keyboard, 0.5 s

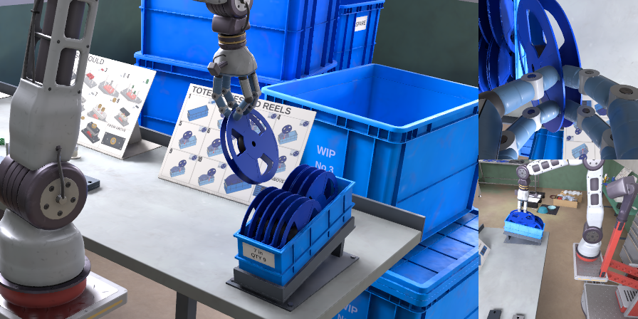R 30 443 1508, 15 99 8, -86 9 50, 0, tips 18 -7 145, 18 7 145, -18 7 146, -18 -7 145. Base. Camera 802, 3 35 94, 100 -8 0

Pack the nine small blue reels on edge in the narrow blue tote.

> d92 r54 s48 i10 j13
